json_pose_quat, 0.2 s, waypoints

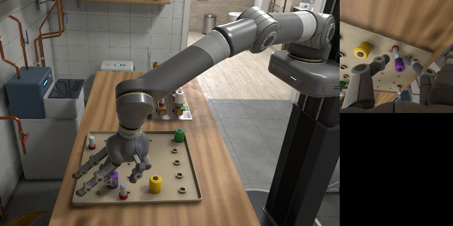R 784 236 75, 8 -15 -99, 99 13 6, 34, tips 0 -30 176, 30 125 157, 0 27 178, -30 125 157. Base. Camera 891 944 677, -28 -84 -47, -96 28 6
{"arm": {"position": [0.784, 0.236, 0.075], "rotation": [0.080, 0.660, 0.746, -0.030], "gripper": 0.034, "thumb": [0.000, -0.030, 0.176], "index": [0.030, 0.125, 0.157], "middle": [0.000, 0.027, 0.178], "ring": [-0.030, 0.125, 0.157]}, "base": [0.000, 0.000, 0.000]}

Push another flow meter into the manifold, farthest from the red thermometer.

{"arm": {"position": [0.784, 0.236, 0.058], "gripper": 0.026, "thumb": [0.000, -0.025, 0.176], "middle": [0.000, 0.023, 0.178], "ring": [-0.030, 0.125, 0.156]}}
